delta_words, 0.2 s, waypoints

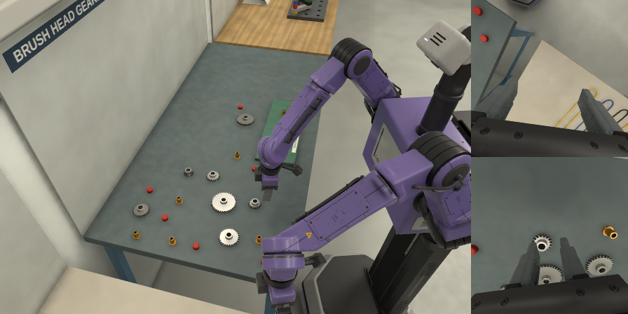R 92 967 786, -5 100 1, 4 1 -100, 34. L 81 823 353, 0 100 0, 14 0 -99, 94. Base. Camera 1063, -1 71 70, 100 1 0

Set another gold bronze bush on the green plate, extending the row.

R left 14 down 3 near 65 ccw 5 tipright 2 L right 0 tipaway 0 B500500500
